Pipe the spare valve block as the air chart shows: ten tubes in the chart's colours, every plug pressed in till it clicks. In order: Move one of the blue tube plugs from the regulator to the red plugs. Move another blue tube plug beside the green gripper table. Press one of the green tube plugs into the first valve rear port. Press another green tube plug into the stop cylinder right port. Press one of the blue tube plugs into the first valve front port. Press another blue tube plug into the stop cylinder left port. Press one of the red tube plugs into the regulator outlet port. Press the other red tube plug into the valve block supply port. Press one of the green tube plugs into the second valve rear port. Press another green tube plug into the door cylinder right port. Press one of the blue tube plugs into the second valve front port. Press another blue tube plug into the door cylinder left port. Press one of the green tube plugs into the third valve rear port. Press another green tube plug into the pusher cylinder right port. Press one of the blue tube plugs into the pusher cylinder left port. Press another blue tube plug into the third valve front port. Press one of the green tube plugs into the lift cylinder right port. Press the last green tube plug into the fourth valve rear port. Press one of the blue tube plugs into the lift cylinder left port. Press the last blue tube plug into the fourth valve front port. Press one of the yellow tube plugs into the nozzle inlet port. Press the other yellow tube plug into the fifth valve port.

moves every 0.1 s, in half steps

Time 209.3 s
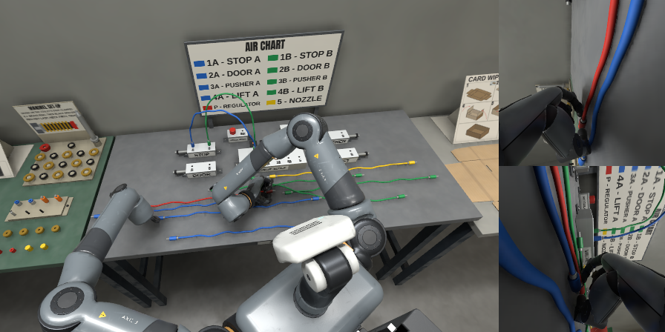C550 R513710393575564519499474596010t516528607i526565609m506544574r487541566e534620379 L368710378424565494518512402009t517472607i526435609m506456575r487460566e408642277

hold
L500502502
hold
hold
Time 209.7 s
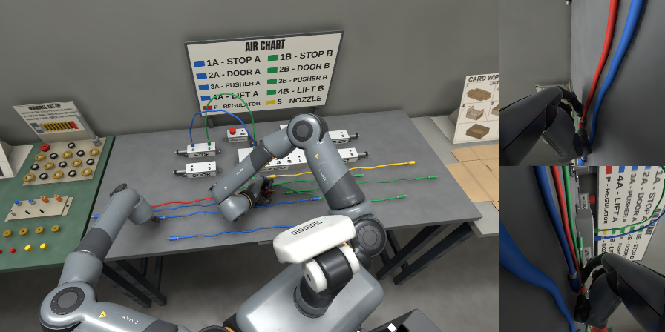C550 R514710393575564519499474596010t517528607i526565609m506544574r487541566e534620379 L368710378424565494518512402010t517472607i526435609m506456575r487460566e408642277

R500504502i500499500
Rt501504500i500495500 Lt500495500i499505500
hold
Rt501504500i500495499
